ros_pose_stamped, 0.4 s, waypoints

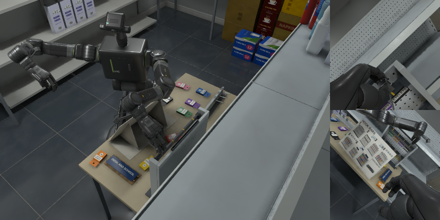R 409 -317 345, 2 8 -100, 27 96 8, 30, tips 15 37 124, 21 83 125, 0 83 126, -9 33 67, -19 34 61. L 723 326 349, 19 30 -93, -61 -71 -36, 10, tips 18 -59 116, 22 -86 127, 3 -82 127, -10 -33 67, -20 -34 60. Base. Camera 1397 464 1279, -69 -10 -71, -15 99 0
right_pose: {position: {x: 0.4092, y: -0.3169, z: 0.3451}, orientation: {x: 0.139, y: 0.989, z: 0.040, w: 0.004}}
right_gripper: {position: 0.0304}
right_thumb: {thumb_x: 0.0153, thumb_y: 0.0372, thumb_z: 0.1243}
right_index: {index_x: 0.0212, index_y: 0.0827, index_z: 0.1254}
right_middle: {middle_x: -0.0001, middle_y: 0.0826, middle_z: 0.1260}
right_ring: {ring_x: -0.0087, ring_y: 0.0326, ring_z: 0.0672}
right_little: {little_x: -0.0193, little_y: 0.0342, little_z: 0.0606}
left_pose: {position: {x: 0.7234, y: 0.3261, z: 0.3488}, orientation: {x: -0.924, y: 0.335, z: -0.040, w: 0.178}}
left_gripper: {position: 0.0097}
left_thumb: {thumb_x: 0.0180, thumb_y: -0.0591, thumb_z: 0.1160}
left_index: {index_x: 0.0218, index_y: -0.0855, index_z: 0.1269}
left_middle: {middle_x: 0.0030, middle_y: -0.0822, middle_z: 0.1265}
left_ring: {ring_x: -0.0095, ring_y: -0.0326, ring_z: 0.0671}
left_little: {little_x: -0.0200, little_y: -0.0341, little_z: 0.0602}
base: {forward: 0.0000, left: 0.0000, turn_left: 0.000}

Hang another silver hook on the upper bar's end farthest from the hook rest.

right_pose: {position: {x: 0.4093, y: -0.3172, z: 0.3450}, orientation: {x: 0.139, y: 0.989, z: 0.040, w: 0.005}}
right_thumb: {thumb_x: 0.0151, thumb_y: 0.0377, thumb_z: 0.1244}
right_index: {index_x: 0.0219, index_y: 0.0826, index_z: 0.1254}
right_middle: {middle_x: -0.0001, middle_y: 0.0827, middle_z: 0.1261}
right_ring: {ring_x: -0.0089, ring_y: 0.0323, ring_z: 0.0679}
right_little: {little_x: -0.0186, little_y: 0.0343, little_z: 0.0604}
left_pose: {position: {x: 0.7252, y: 0.3353, z: 0.3441}, orientation: {x: -0.931, y: 0.315, z: -0.051, w: 0.174}}
left_gripper: {position: 0.0000}
left_thumb: {thumb_x: 0.0195, thumb_y: -0.0743, thumb_z: 0.1054}
left_index: {index_x: 0.0216, index_y: -0.0750, index_z: 0.1268}
left_middle: {middle_x: 0.0032, middle_y: -0.0754, middle_z: 0.1259}
left_ring: {ring_x: -0.0098, ring_y: -0.0324, ring_z: 0.0668}
left_little: {little_x: -0.0195, little_y: -0.0350, little_z: 0.0605}
